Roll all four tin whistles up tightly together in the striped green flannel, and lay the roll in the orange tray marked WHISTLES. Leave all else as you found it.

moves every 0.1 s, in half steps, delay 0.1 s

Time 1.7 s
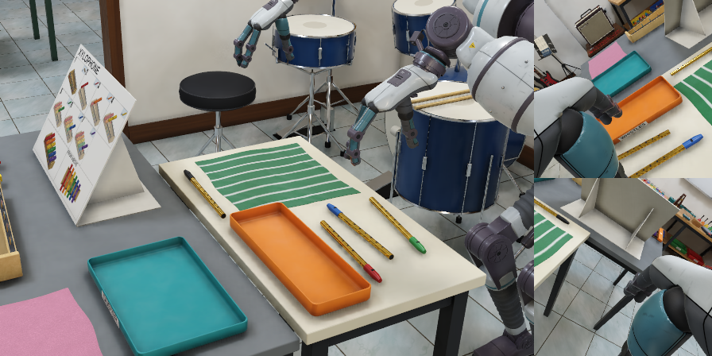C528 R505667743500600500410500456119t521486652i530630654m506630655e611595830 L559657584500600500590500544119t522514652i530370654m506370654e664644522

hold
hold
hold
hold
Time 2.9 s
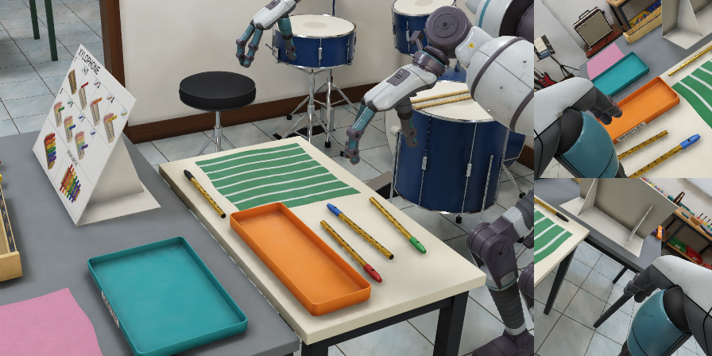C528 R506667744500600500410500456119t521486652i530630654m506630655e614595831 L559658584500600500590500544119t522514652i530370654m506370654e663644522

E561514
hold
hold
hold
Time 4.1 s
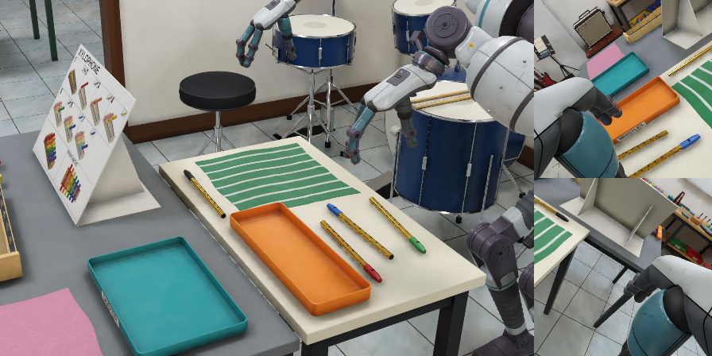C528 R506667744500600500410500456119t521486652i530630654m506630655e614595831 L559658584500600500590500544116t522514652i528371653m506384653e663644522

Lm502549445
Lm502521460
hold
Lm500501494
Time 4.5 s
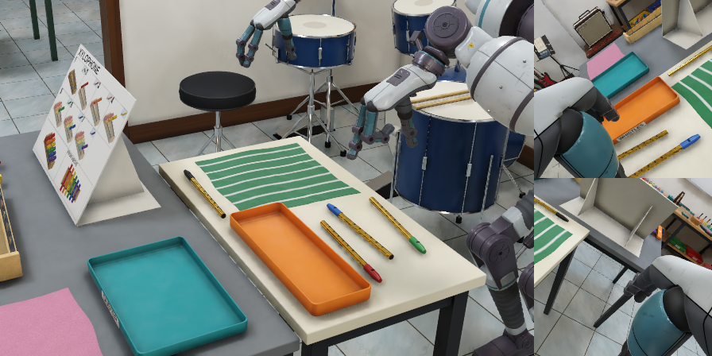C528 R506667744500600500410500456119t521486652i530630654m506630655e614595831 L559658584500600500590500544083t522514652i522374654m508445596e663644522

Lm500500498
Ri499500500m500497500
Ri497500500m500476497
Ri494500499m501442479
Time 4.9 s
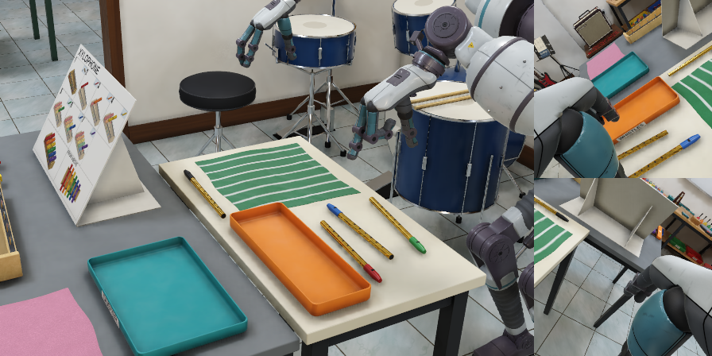C528 R506667744500600500410500456119t521486652i529630654m506624654e614595831 L559658584500600500590500544083t522514652i522374654m508446593e663644522

Ri493500499m502431450
Rm502451445
Rm502480460
hold
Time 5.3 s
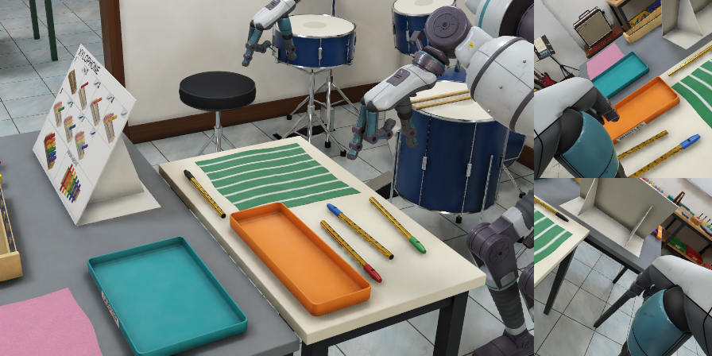C528 R506667744500600500410500456086t521486652i522629653m508555599e614595831 L559658584500600500590500544083t522514652i522374654m508446593e663644522

Rm501499494
Rm500500498
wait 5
R499500502
R500502504e502512505
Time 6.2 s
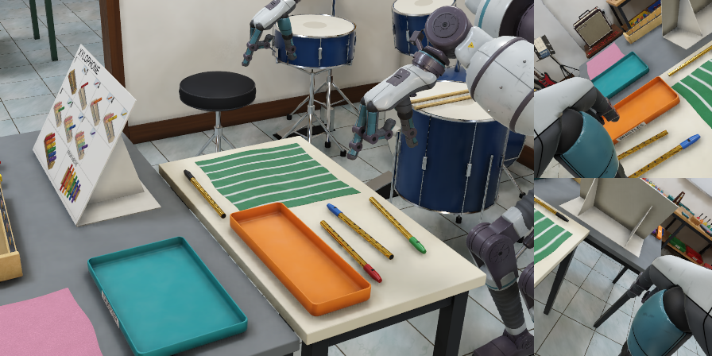C528 R505667744500600500410500456086t521486652i522629653m508554593e614595831 L559658584500600500590500544083t522514652i522374654m508446593e663644522

R500502504498502499500e501520507
R499504506e502526510
R498504508498504499500e501534512
R499506506e499538511
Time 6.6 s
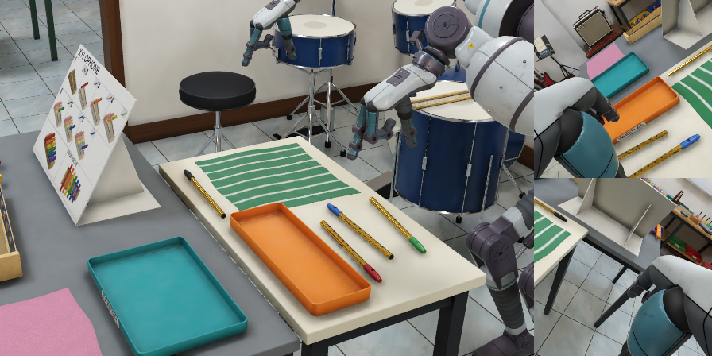C528 R505668745501600499410500457086t521486652i522629653m508554593e614598832 L559658584500600500590500544083t522514652i522374654m508446593e663644522

R498504504498502499500e497540510
R497506501498502499500e495550511
R496506498498502499500e493554510
R495508496499502497500e489556508
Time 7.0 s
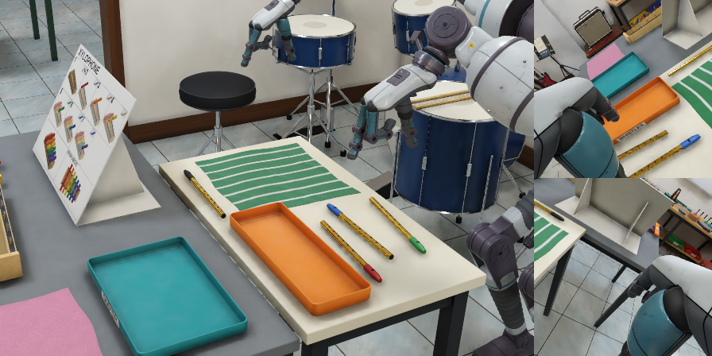C528 R505668746501600498409500459086t521486652i522629653m508554593e614606834 L559657584500600500590500544083t522514652i522374654m508446593e663644522

R495508491499502497500e485558504
R494506486e479560499
R493506479498500499500e476558495
R490502475e471552491
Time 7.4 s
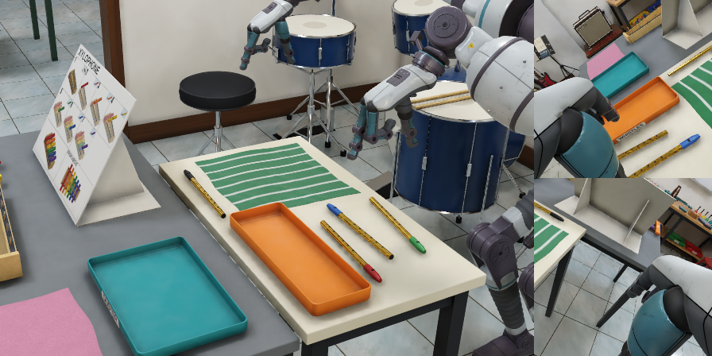C528 R504670743502600496408500460086t521486652i522629653m508554593e610621835 L559658584500600500590500544083t522514652i522374654m508446593e663644522

R490500471e466554488
R490496466500498500500
R491494463
R492492461503498499500
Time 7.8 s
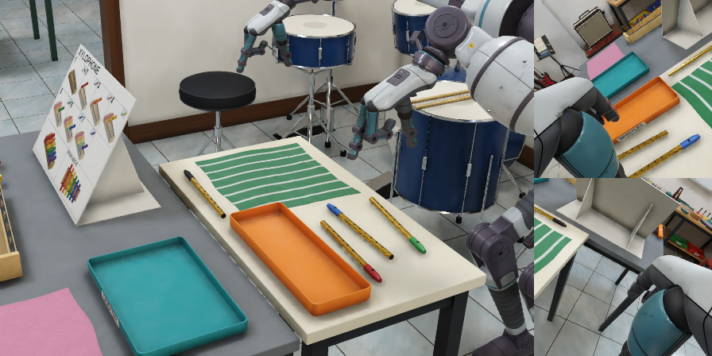C528 R502669737502600496409500459086t521486652i522629653m508554593e605629833 L559658584500600500590500544083t522514652i522374654m508446593e663644522

R490490460502496501500e458538476
R490488460502496501500e461526475
R492484461e465516476
R494486462502498501500e464516474
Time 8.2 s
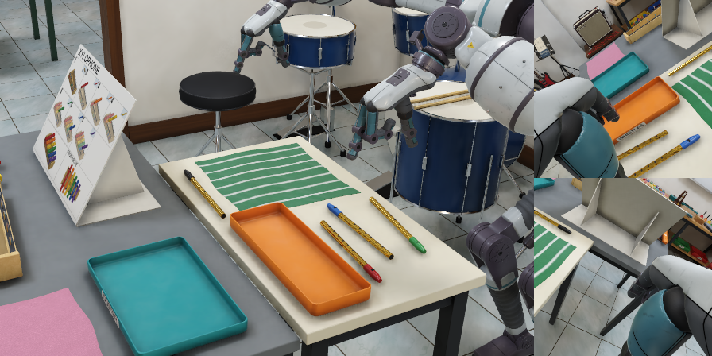C528 R500667730502600497410501457086t521486652i522629653m508554593e597636828 L559658584500600500590500544083t522514652i522374654m508446593e663644522

R493484463504496502500
R495484469
R497486474503498504500
R496490480e481502484
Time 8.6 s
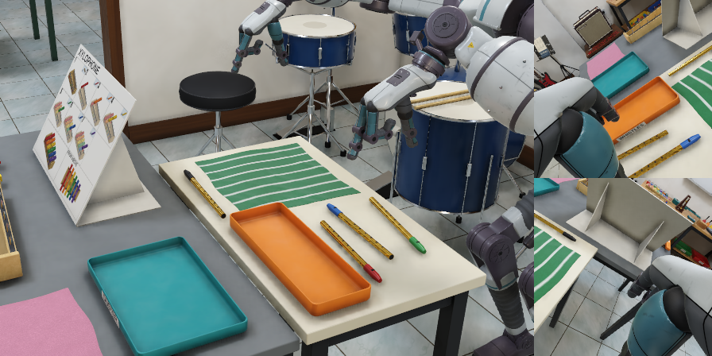C528 R499663722501600499410500456086t521486652i522629653m508554593e589640822 L559658584500600500590500544083t522514652i522374654m508446593e663644522

R497492483502498501500
R498494490
R500498496
hold
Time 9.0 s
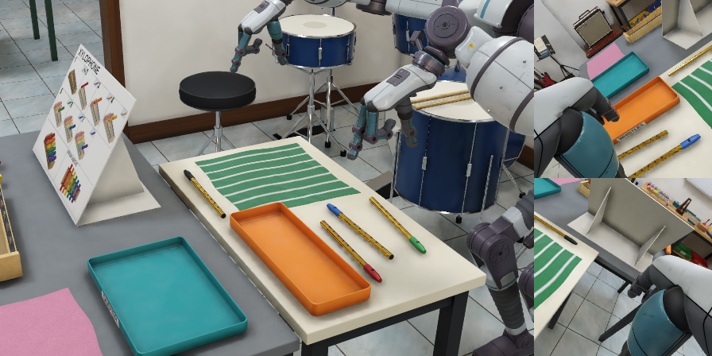C528 R498662720500600500411500455086t521486652i522629653m508554593e587641820 L559658584500600500590500544083t522514652i522374654m508446593e663644522

hold
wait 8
R494504484t500503501i499490502 L502506501t500497501i499503501
R490510466t500506501i499486502 L505514503t500494501i499507500
R483518443t500509501i500485501 L506518501500502500500t500491501i500510500
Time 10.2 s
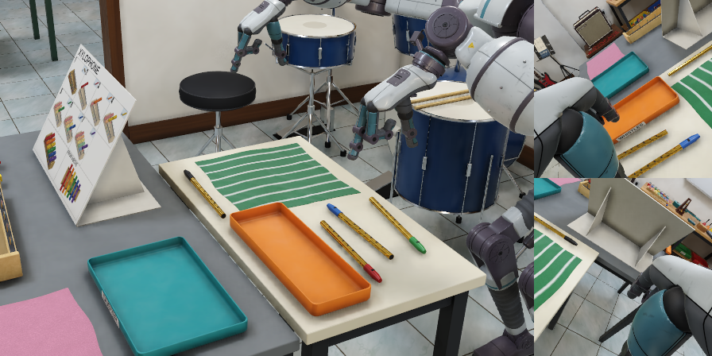C528 R497663717500600500411500455079t522489653i521621654m508554593e585642818 L560659584500600500590500544079t522511653i521378655m508446593e664644522

R477522427t500511500i500488500 L506520501t500489501i500510500
R474526415t500511500i500489500 L508522502500502500500t500489500i500509500
R474528410t500511500i500489496e443534433 L512528503500502500500t500489500i500510500
R473528409t500511500i501489490e445528429 L513532502500504500500t500489500i500511496
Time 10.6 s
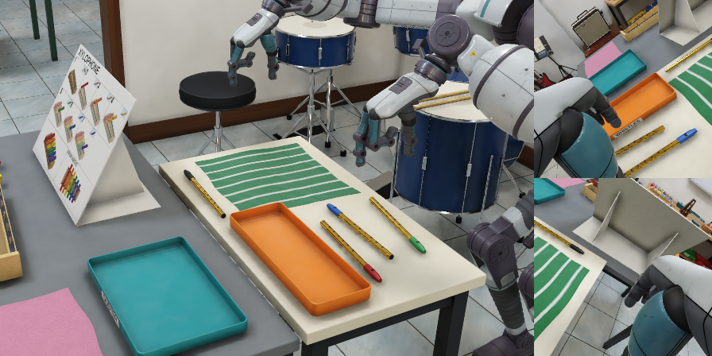C528 R492668701501600500411501455057t522502653i521605654m508554593e574650806 L561663585500600500591500542059t522497653i521391655m508446593e666647521

R473526409t500510499i502490485 L514536502t500490499i501510491
R472528407t500510494i503491485 L515538505500504500500t500490494i502509486
R472528407t501511486i502491490 L515538505500504500500t501489487i503509484
R473530407t503512482i502491496 L514538502500504500500t502489483i502509489
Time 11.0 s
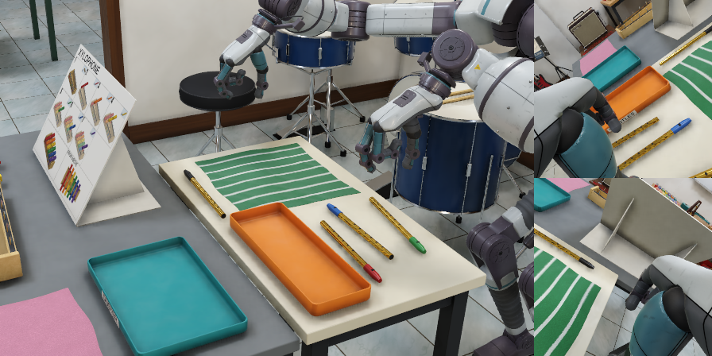C528 R487673684501600500411501455039t522514650i524593638m508554593e565654794 L564670585500600500592500540040t522486650i523404643m508446593e669649520

R473528409t502509486i501497499 L516540503t502493486i502509495
R473528407t501509492i501497500e463516420 L517540506500504500500t501493491i501505499
R472528407t500509498i500497500 L515542505501504498500t500492496i500504499e523512493
R471526408t499499503i500497499m500500499 L513538504500504500500t500495500i500501500
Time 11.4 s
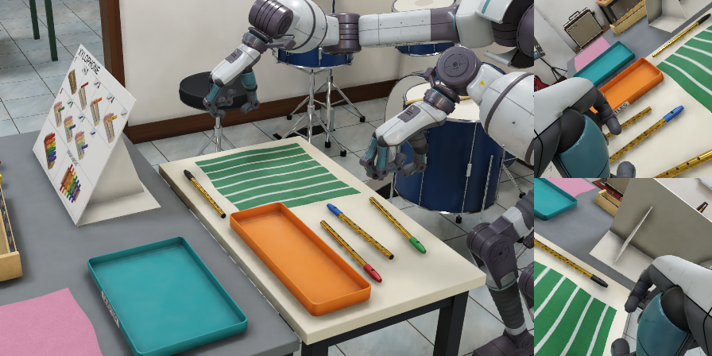C528 R481679663501600500411501455022t524528634i526586635m508554593e555659773 L567679586500600500593500537023t524474634i525414635m508446593e674654519

R473528409t500505500i501490496m500500497 L513536504502504501500t500498501i501506498m500500498
R473528409t500496499i500499500m500499500 L515538505t500501500i500501500m500500499
R473528407t501501498m500500501 L514536502500502500500t500497499i500501500
R473528409t500503499 L514532502500504500500t500494497i500504499
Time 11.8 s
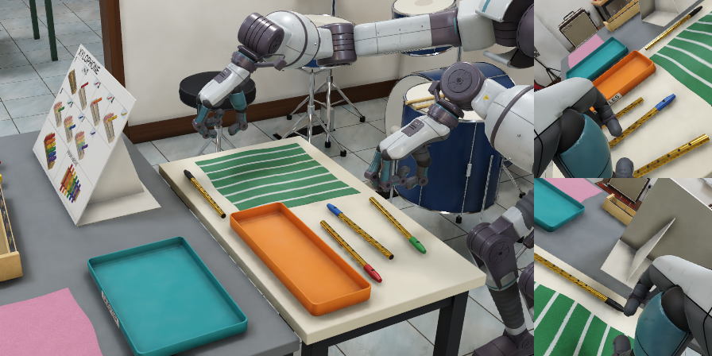C528 R475685644501600500411501455020t524528634i526582635m508554592e550662755 L570687587500600500593500536020t524471634i526416635m508446592e678657519

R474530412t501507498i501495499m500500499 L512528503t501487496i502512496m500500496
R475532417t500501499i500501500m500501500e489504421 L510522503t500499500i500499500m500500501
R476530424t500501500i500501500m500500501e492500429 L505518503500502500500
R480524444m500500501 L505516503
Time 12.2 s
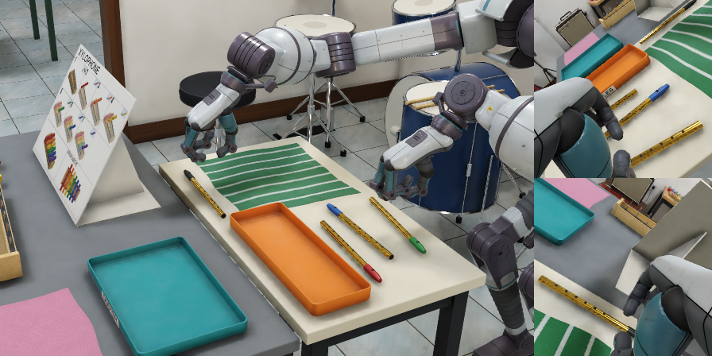C528 R470691627501600500411501455016t524532633i526583635m508555593e548663738 L572691588500600500594500534012t524465632i526419634m508446592e681659519

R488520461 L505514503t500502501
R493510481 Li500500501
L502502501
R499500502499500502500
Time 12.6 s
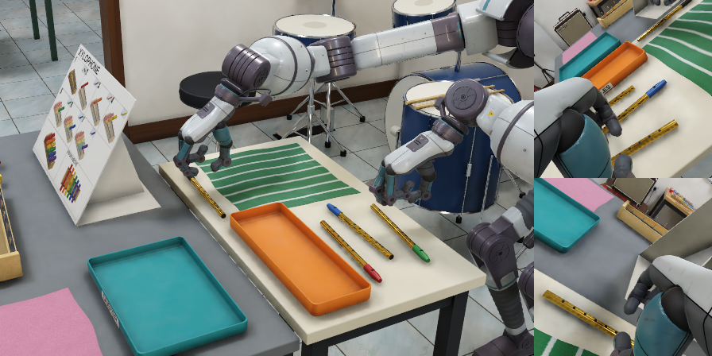C528 R469693622500600500411500455016t524533633i526583635m508554593e547664732 L573693588500600500594500533016t524467633i526416635m508446593e682660519

hold
R498502499 L500502496
R498516495 L500508482499498502500
R497530492 L499514464497498505500
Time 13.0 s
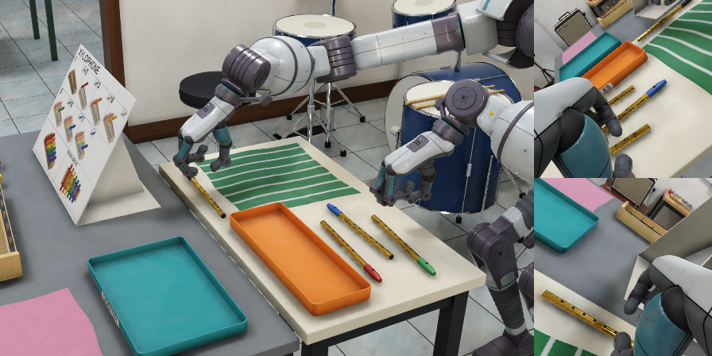C528 R468693622500600500411500455016t524533633i526583635m508554593e547664733 L573693587500600500594500533016t524467633i526417635m508446593e682660519

R497538492 L501520447496496509500e550496488
R496534494 L500522440497496512500e556494489
R499530497 L500522445497494510500
R500530500 L500524458498496508500
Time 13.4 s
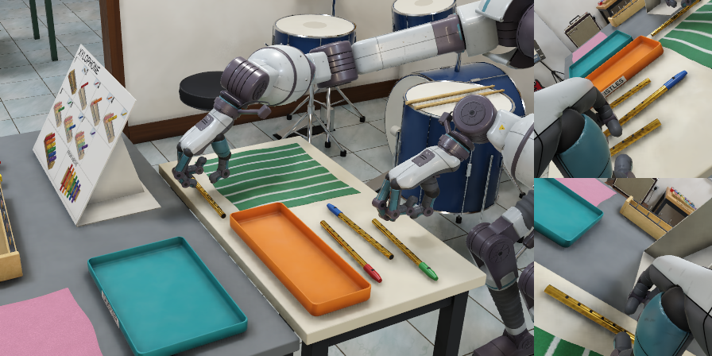C528 R468701620500600500411500455016t524533633i526583635m508554593e548667731 L572698575493600497593507536016t524467633i526417635m508446593e693660516

R500530500 L500528478
R499528502500502500500 L500530491
R500516500 L500530500
L499528502
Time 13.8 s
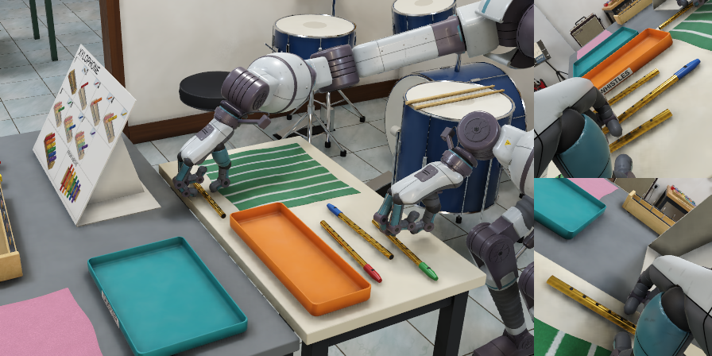C528 R468706620500600500410500456016t524533633i526583635m508554593e549670731 L572704572491600497592509537016t524467633i526417635m508446593e696662517

L501518503
R500502500 L501516503
Li500499502
Li499499503
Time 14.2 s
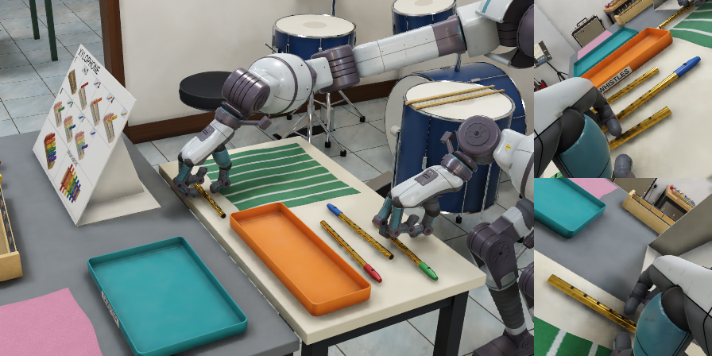C528 R468706620500600500410500456016t524533633i526583635m508554593e549670731 L572704572490599497592511537015t524467633i526417633m508446593e697662517

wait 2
Li499498504
R496502498
hold
Li499497504
hold
Li499497504
R498506499
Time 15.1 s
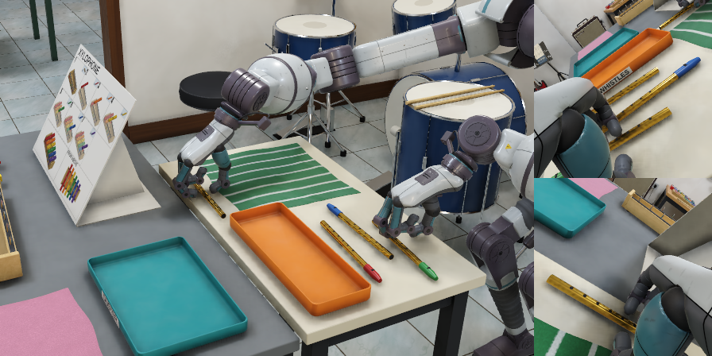C528 R468706620500600500410500456016t524533633i526583635m508554593e549670731 L572704572489599497592511537015t524467633i526417634m508446593e697662517

R498510499
R498512499 Li499496504
hold
Li499496504
Ri499501501
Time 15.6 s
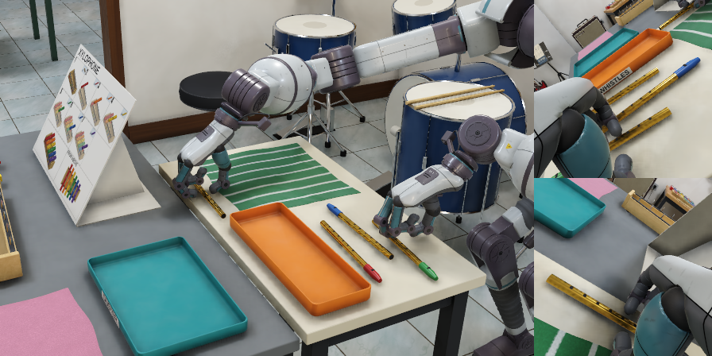C528 R468707620499600499410499456015t524533633i526583634m508554593e549670731 L572704572489599497592511537016t524467633i526417635m508446593e697662517

hold
Ri499501502 L500512500i499496504
L501502498499500497500
Rt499499500 L502494492498500499500
L502490481497498501500
Ri499502502 L504492473498498504500
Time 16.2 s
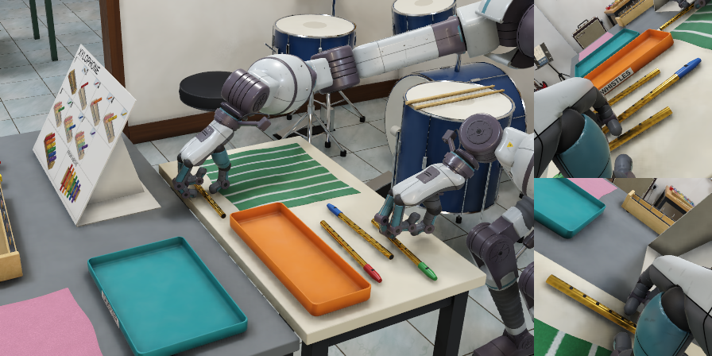C528 R468707620499600499410499456016t524532633i526582634m508554593e549670731 L573703571489599496592512537017t524467633i525413639m508446593e698662516

L506496469497498505500i501503497e529484494
Ri499503502 L504506473497498505500
Rt501501500i499503503 L502514483i501503497
L500518491
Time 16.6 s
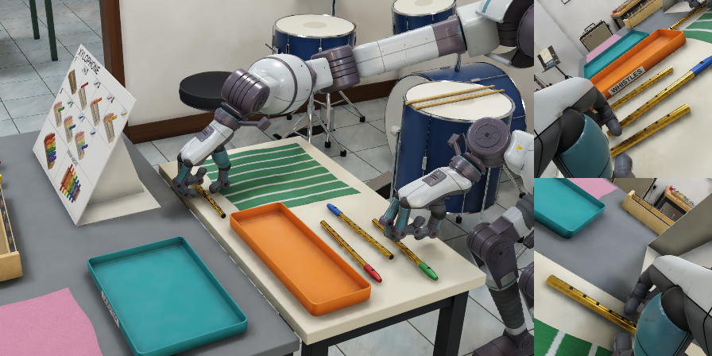C528 R468706620499600499410499456016t524532633i526583635m508554593e549670731 L573702566486599494591516538016t524467633i525415636m508446593e702659516

Ri499503503 L499510497
Ri499504502
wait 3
Ri499505503 L498502499
L496504498
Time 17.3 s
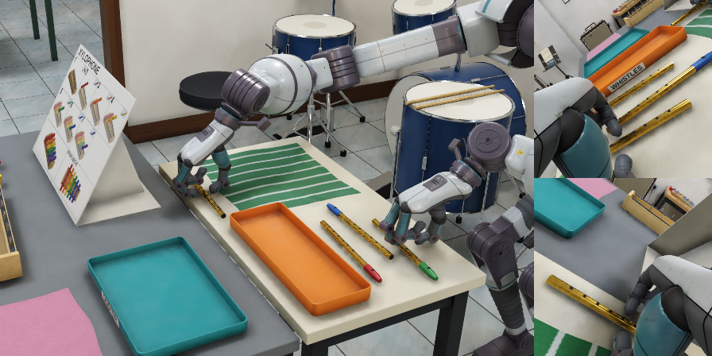C528 R468706620499600499410499456015t524533633i526583635m508554593e549670731 L574704565486599494591516538016t524467633i526416635m508446593e703660516

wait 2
Ri499505503
hold
Ri499506503
L498506499
L497510501
L497514501
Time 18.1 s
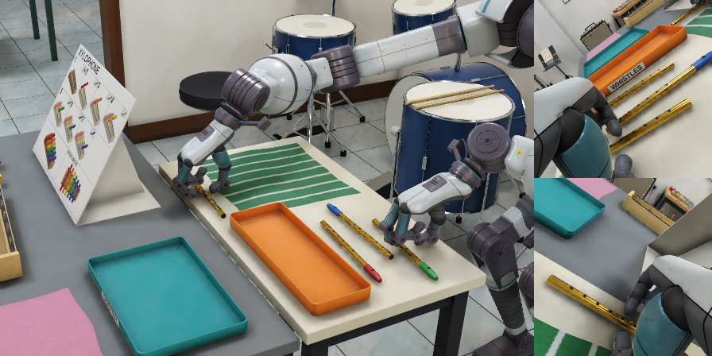C528 R468706620499600499410499456015t524533633i526583635m508554593e549670731 L573705565486599494591516538016t524467633i526416635m508446593e703661516

L500514500
hold
hold
Ri499506503 L498506499
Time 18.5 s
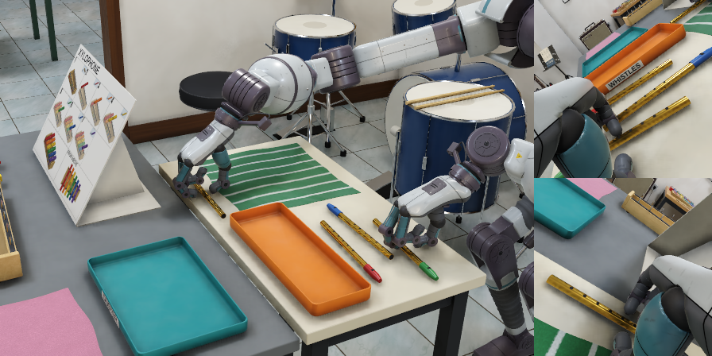C528 R468706620499600499410499456015t524533633i526583635m508554593e549670731 L573706566486599494591516538015t524467633i526416635m508446593e703661516

hold
Rt500502500i500501502
R496508503t500505500i500496501 L500506496t500497500
R496504505 L501506494
Ri500495500 L499506493503500493500
Ri501495500 L499506497507502486500t500498501
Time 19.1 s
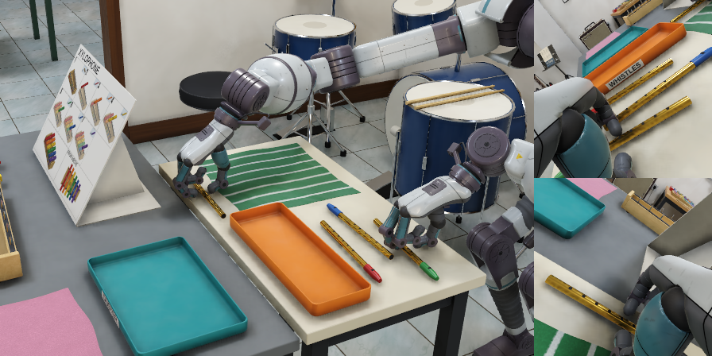C528 R467706621499600499410499456009t524537633i526580635m508554593e549670731 L573706565486599494591515538013t525464632i526416635m508446593e703661516

Ri501495500 L496506498507502481500
R500504500t500501500i501495500 L498504499506502483500
Rt499502500i500495500 L498504499t500499501
Rt500503500i500496500 L500504500502500496500
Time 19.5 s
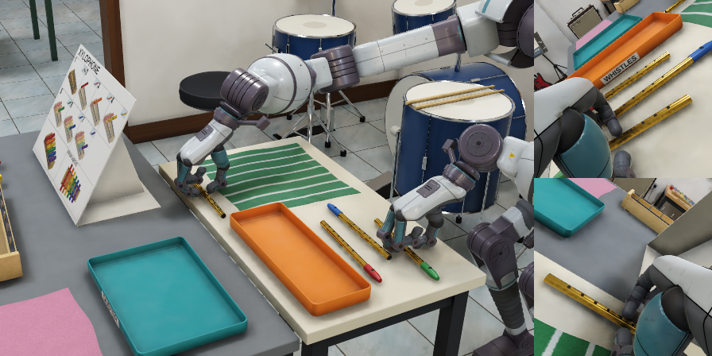C528 R467706621500600499410500456005t525539633i527574635m508554593e549670731 L574707565498600499593503538011t525463633i526416635m508446593e700660516

Rt500504500i500496501 Lt500498500
Rt500500499i500499500
Rt500502499i500498499m500500498
R500502500t501505497i501496497m500499496 L500502500
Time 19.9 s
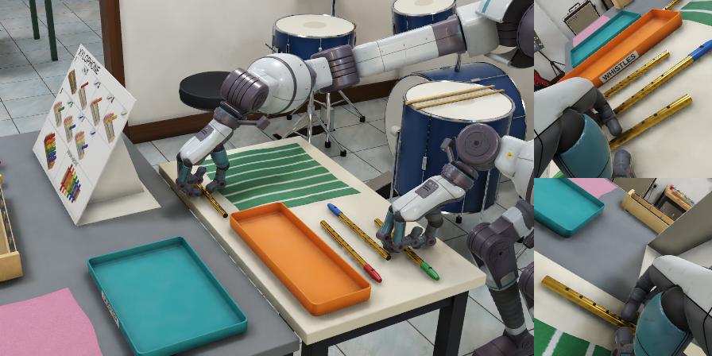C528 R467706621500600499410500456003t524540634i527572636m508554593e549670731 L574707565498600499593502538010t525461633i526416635m508446593e699660516

R500492500t501507497i501495497 L500492500
R500480500t501507498i501494498m500500496 L500482500t499499500
R500466500m500500496 L500470500
R500462500m500500496e493478501 L500464500t500503500i500501500e495480497
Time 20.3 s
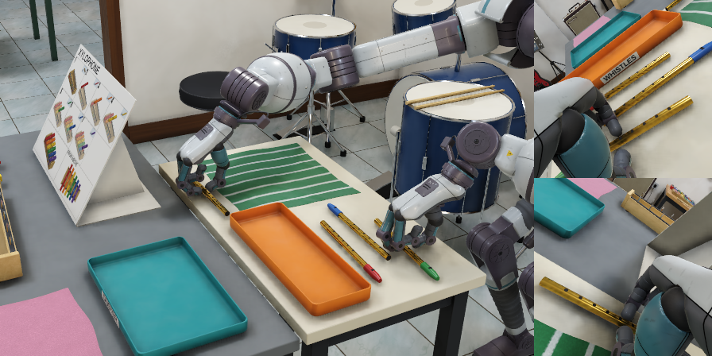C528 R467704621500600500410500456001t524541633i527571635m509554588e549669731 L574705565498600499593502538009t524461633i526416635m508446593e699659516

R500460500i501494497m500500496 L498462499t500500499i500504499m500500498
R500466500m500500496 L500466500t500499500i500503500m500500499
R500478500 L500478500i501505500m500500501
Rm500500496 Lt500498500i501504500m500500501
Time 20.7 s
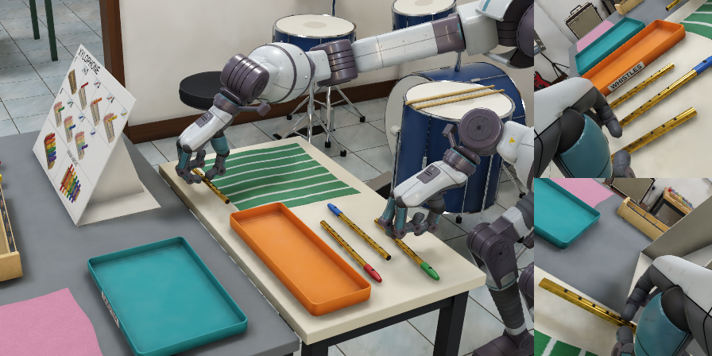C528 R467697621500600500410500456001t524541633i527571635m509554583e548665731 L574697565498600499593502538008t524461633i526419635m508446592e698656515

Lt500498500i500505500
Li500505500
Rm500502498 Lt500498500i500504500
L500500500t500497500i501505500
